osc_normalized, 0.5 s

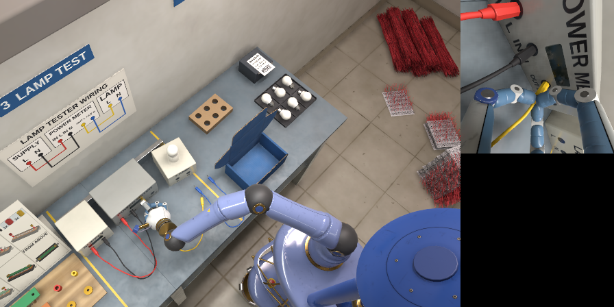R 563 489 40, 82 6 -57, 45 -68 57, 3, tips 0 -11 131, 7 3 127, -9 5 131. Base. Camera 67 539 1437, 33 -29 -90, -54 -84 7

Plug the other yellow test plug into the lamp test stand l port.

[-0.061, -0.015, 0.013, 0.000, 0.000, 0.000, 0.63, 0.000, -0.039, 0.005, 0.041, 0.026, 0.018, -0.039, 0.024, 0.013, 0.000, 0.000, 0.000]
